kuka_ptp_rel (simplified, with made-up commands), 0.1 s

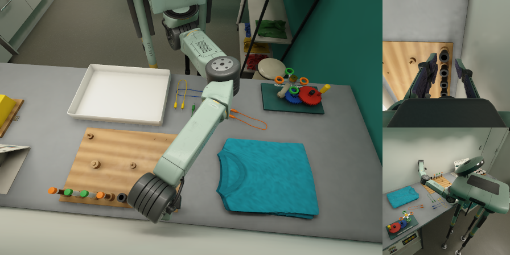R joints -9 106 94 60 74 94 62, 824 -242 122, -1 0 -100, 92 -39 0, 40. Torso joints 618. Base. Camera 875 -183 720, -42 14 -90, 33 95 0

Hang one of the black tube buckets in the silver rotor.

PTP_REL {A1 -0.34, A2 -0.43, A3 0.17, A4 0.94, A5 0.21, A6 -0.60, A7 -0.50}
